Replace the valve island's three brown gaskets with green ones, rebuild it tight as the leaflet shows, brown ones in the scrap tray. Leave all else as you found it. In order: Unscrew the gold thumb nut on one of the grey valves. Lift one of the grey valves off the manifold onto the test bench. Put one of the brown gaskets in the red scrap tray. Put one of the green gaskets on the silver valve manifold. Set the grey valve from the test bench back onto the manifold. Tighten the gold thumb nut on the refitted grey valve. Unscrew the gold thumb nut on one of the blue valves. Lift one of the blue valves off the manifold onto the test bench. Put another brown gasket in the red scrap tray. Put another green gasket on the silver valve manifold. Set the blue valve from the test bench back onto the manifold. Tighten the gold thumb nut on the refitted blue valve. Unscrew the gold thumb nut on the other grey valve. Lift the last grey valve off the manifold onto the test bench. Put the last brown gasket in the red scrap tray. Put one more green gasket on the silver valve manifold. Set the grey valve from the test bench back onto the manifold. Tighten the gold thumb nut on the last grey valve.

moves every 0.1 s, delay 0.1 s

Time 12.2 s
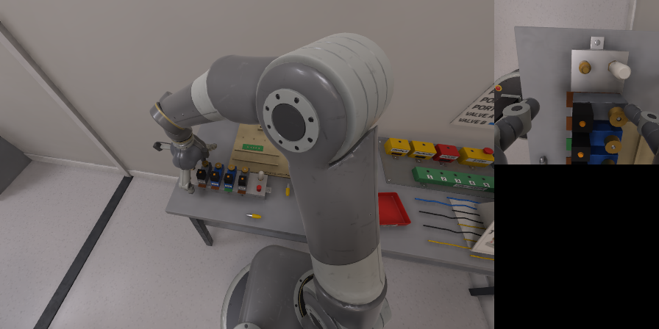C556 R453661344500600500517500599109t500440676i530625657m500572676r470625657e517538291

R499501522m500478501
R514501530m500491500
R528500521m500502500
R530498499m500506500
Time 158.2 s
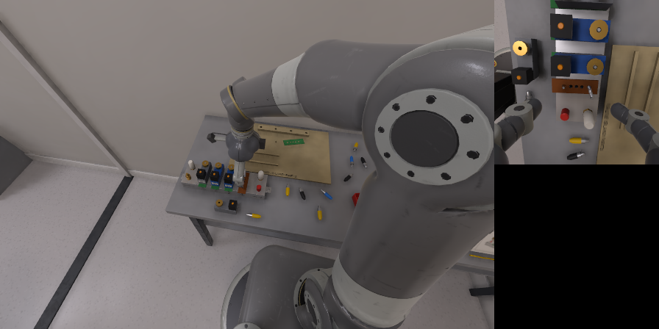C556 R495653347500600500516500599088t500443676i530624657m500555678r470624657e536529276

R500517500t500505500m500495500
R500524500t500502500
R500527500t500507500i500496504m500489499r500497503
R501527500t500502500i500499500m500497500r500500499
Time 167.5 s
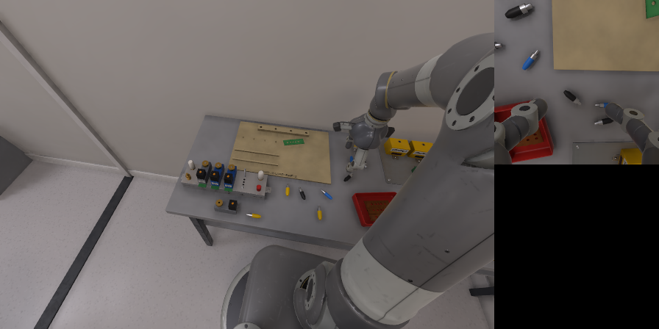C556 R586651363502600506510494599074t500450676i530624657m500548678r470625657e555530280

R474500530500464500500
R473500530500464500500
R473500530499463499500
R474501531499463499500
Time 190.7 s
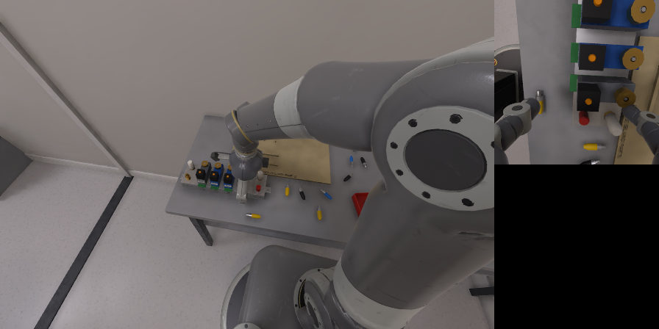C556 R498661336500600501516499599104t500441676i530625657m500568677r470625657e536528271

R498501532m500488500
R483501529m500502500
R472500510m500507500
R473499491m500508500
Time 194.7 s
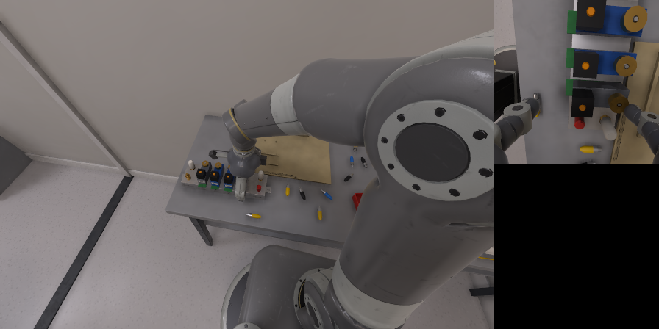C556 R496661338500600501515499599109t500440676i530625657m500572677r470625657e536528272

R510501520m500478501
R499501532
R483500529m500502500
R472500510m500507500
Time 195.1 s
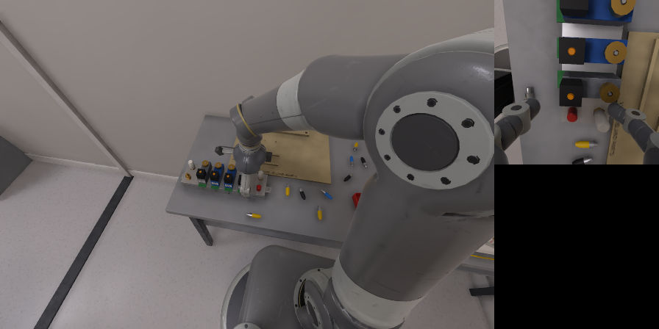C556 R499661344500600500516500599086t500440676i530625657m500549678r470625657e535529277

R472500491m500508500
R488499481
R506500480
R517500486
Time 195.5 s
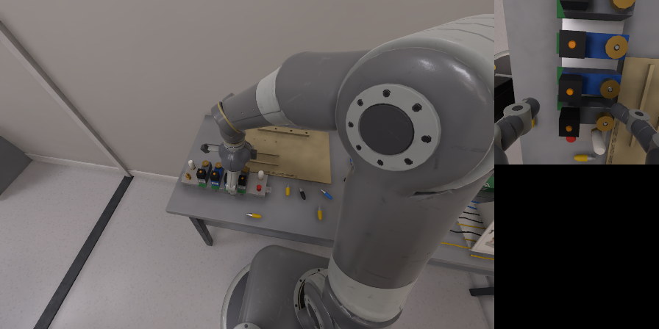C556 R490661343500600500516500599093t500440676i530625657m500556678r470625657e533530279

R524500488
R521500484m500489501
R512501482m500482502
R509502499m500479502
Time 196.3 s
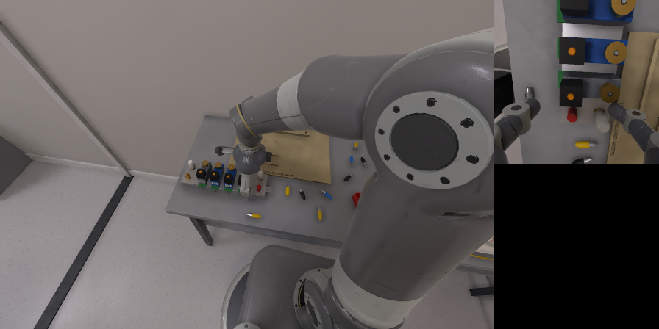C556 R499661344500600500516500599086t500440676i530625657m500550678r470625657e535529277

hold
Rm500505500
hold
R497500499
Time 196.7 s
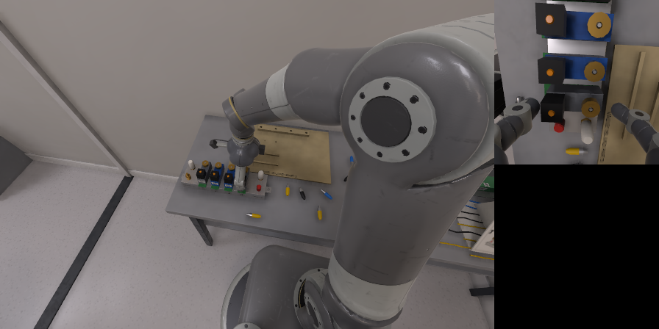C556 R495661349500600500516500599093t500440676i530625657m500556678r470625657e534531282

R487500493
R478500485
R488500481
R505499481
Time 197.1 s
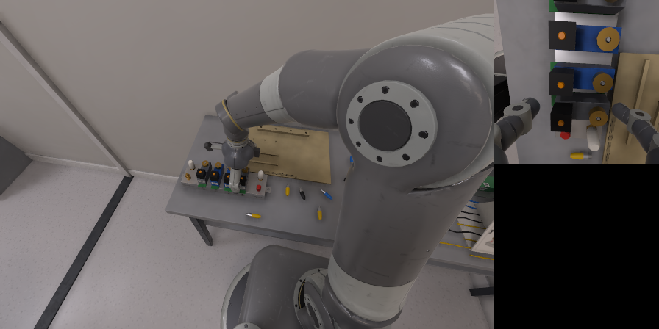C556 R490661345500600500516500599094t500440676i530625657m500557678r470625657e533531281

R518499486
R523500488
R520501484m500488501
R512501483m500481501
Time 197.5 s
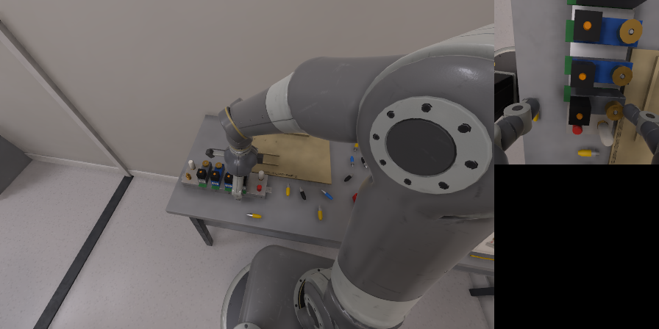C556 R495661340500600501514499599109t500440676i530625657m500572677r470625657e536528274

R510502499m500478501
R510501520m500478501
R498501531m500489500
R482500529m500502500
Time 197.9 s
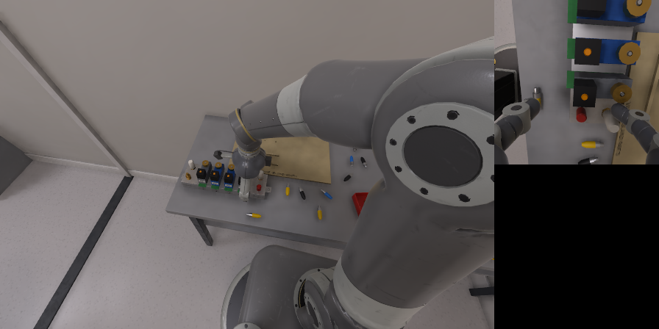C556 R500661341500600501516499599089t500441676i530625657m500553678r470625657e537528274

R472500511m500507500
R473500492m500508501
R489499481m500505500
R506500480
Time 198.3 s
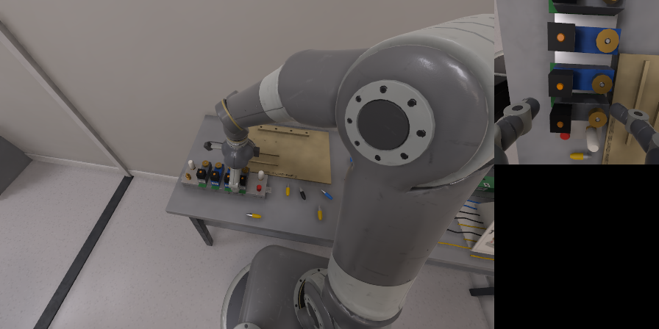C556 R490661345500600500516500599092t500440676i530625657m500555678r470625657e533531281

R517500485
R523500488
R521500484m500488501
R512501483m500482502
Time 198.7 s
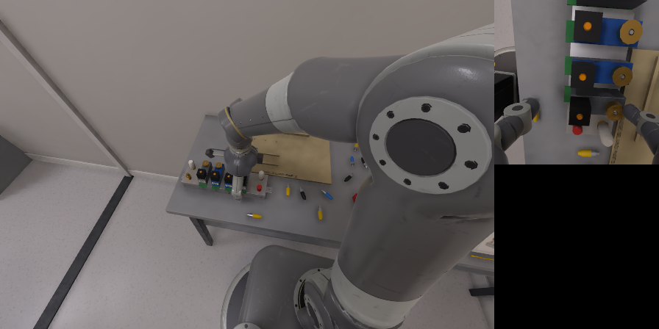C556 R495661340500600501514499599108t500440676i530625657m500571676r470625657e536528274

R509502499m500479502
R510502520m500480501
R499502531m500487500
R483500529m500502500
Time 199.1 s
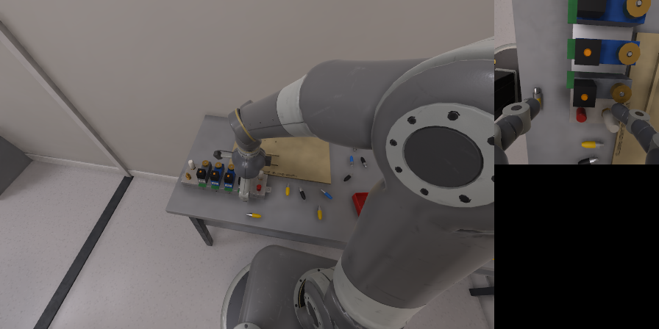C556 R500661341500600501516499599089t500441676i530625657m500553678r470625657e537528274

R472500510m500507500
R473500492m500508500
R488499481m500505500
R506499480
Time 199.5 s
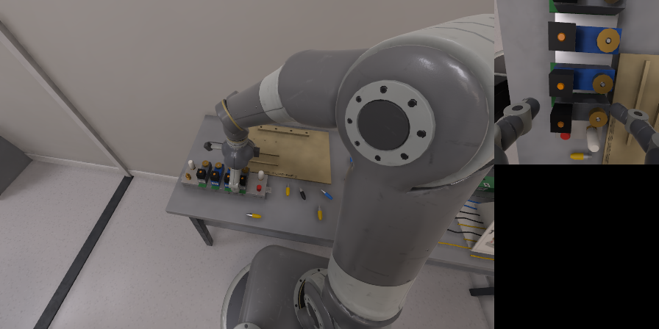C556 R490661345500600500516500599092t500440676i530625657m500555678r470625657e533531281

R517499486
R523501488
R521502484m500489501
R513502483m500483502
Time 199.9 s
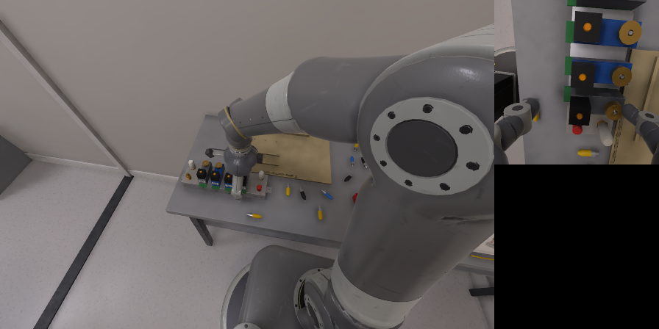C556 R494660340500600502514498599107t500440676i530625657m500571677r470625657e536528274

R511503499m500480502
R511503519m500479501
R499502531m500490500
R484500530m500502500
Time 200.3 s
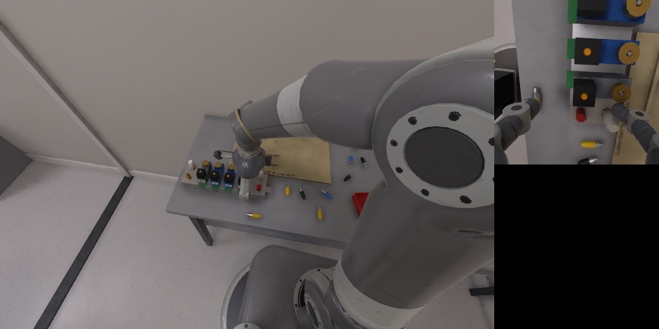C556 R500661341500600501516499599089t500441676i530625657m500553678r470625657e537528274

R485500518m500506500
Rm500507500
R501499500
hold
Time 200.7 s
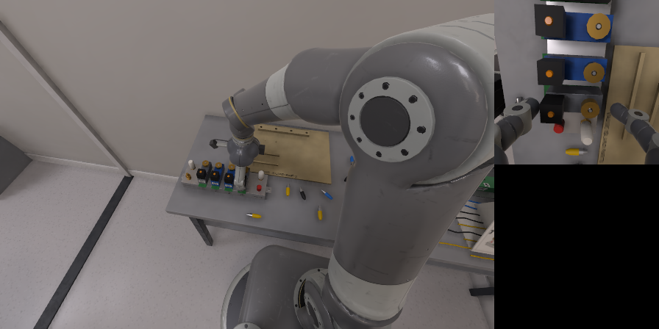C556 R495661349500600500516500599092t500440676i530625657m500555678r470625657e534531282

R499499500t500497500m500504500
R500495500t500488500m500512500
R500488499t500487500m500513500
R500477498
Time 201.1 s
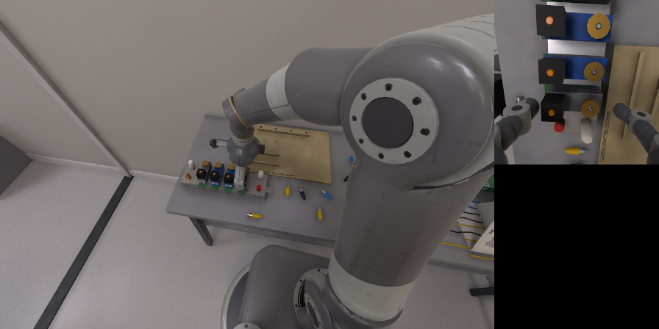C556 R495660349500600500516500599100t500438676i530625657m500561678r470625657e534530281

R500467497
R499459492
R497455486
R496456480
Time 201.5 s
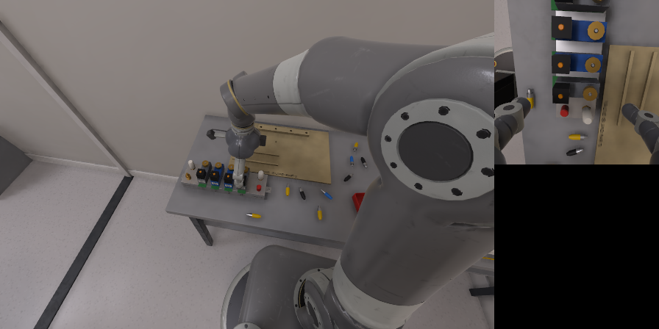C556 R495646347500600501516499599119t500428676i530625657m500570678r470625657e537528272

R496458477
R496463478
R496468480
R497478486
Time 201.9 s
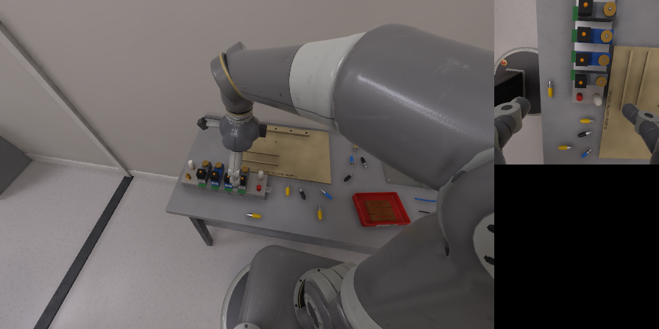C556 R493628338499600501516499599120t500427676i530625657m500570678r470625657e541525257

R499487492
R500495497
hold
hold
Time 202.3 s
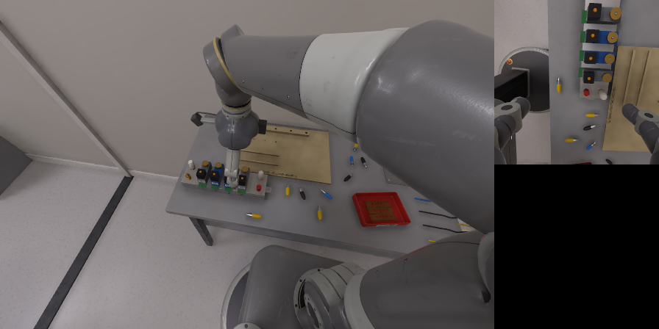C556 R493621333500600501516499599120t500427676i530625657m500570678r470625657e543525252

R500500500
hold
hold
hold
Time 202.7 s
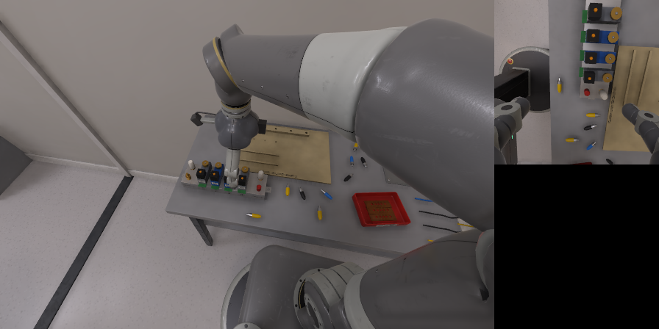C556 R493621333500600500516500599120t500427676i530625657m500570678r470625657e542525252

hold
hold
hold
hold
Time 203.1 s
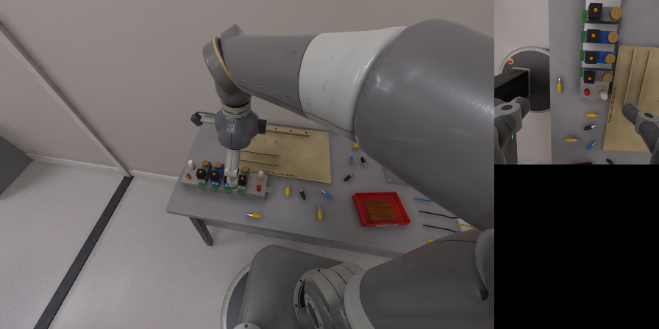C556 R493621333500600500516500599120t500427676i530625657m500570678r470625657e542525252

done
